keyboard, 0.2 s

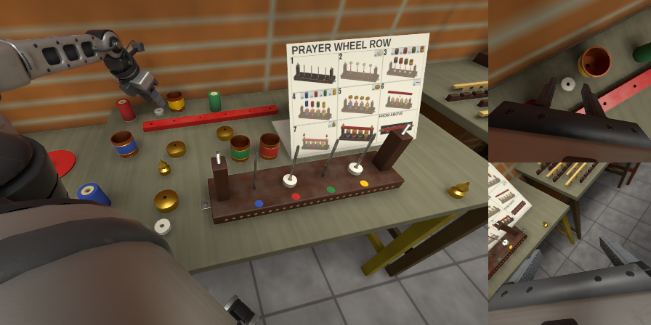R 496 151 2, 35 71 61, 87 0 -50, 110. L -290 362 618, 19 91 36, 89 0 -46, 47. Base. Head 38 47. Camera 1170, 0 73 69, 100 0 0

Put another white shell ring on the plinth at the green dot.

L> f9 w1
